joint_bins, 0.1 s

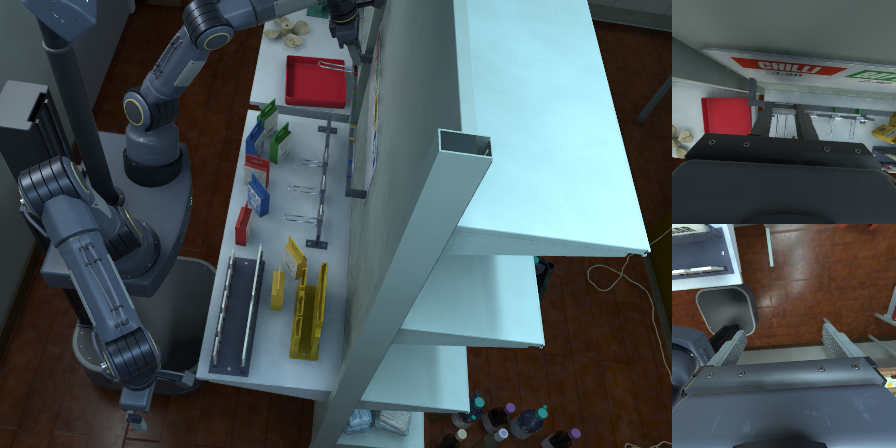R joints 51 -3 -5 93 -12 73 -54, 227 -548 223, 0 0 -100, 0 -100 0, 110. L joints -34 35 -75 58 29 78 -31, 576 353 348, 38 0 -92, 0 -100 0, 31. Torso joints 560. Base. Camera 459 -895 1436, 7 55 -83, 99 7 13

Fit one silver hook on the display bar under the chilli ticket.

128 128 128 128 128 128 128 255 129 128 128 128 128 128 128 60 128 128 128 128
